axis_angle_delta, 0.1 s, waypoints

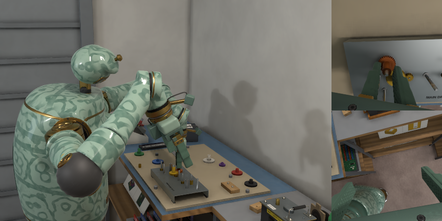R 399 -293 316, 39 14 -91, 34 -94 0, 110. L 419 228 80, 0 0 -100, 9 -100 0, 20. Base. Camera 361 -1271 680, 0 97 -24, 100 0 0

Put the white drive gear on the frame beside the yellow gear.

right position: 0.0 0.0 0.0
left position: 2.2 3.0 2.7; rotation: -0.46 -0.02 0.89 0.6; gripper: 2.3
base: 0.0 0.0 0.0
